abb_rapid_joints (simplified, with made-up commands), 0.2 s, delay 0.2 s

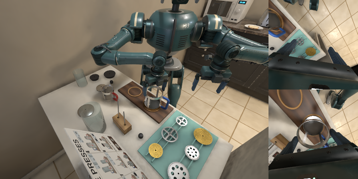R joints 78 30 -84 118 -99 95 -122, 355 -69 933, 0 -1 -100, -50 86 -1, 110. L joints 81 50 -72 122 -89 102 -109, 374 184 1002, 0 0 -100, 0 100 0, 110. Torso joints 399. Base. Camera 874 -104 1424, -72 -11 -68, -15 99 0
T_ROB_R: MoveAbsJ [78.1,29.8,-84.0,118.5,-99.2,95.4,-122.5], v10, fine, tool0;
T_ROB_R: g_MoveTo 110.0;
T_ROB_L: MoveAbsJ [80.6,50.3,-71.9,122.5,-89.2,102.4,-108.7], v10, fine, tool0;
T_ROB_L: g_MoveTo 110.0;
Set_torso [398.7];
Set_base [0.0,0.0,0.0];

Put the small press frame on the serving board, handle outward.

T_ROB_R: MoveAbsJ [83.7,34.0,-77.6,116.8,-90.7,100.7,-112.7], v300, fine, tool0;
T_ROB_R: g_MoveTo 98.0;
T_ROB_L: MoveAbsJ [80.6,50.2,-71.9,122.4,-89.2,102.4,-108.6], v10, fine, tool0;
Set_base [-0.1,0.1,0.0];
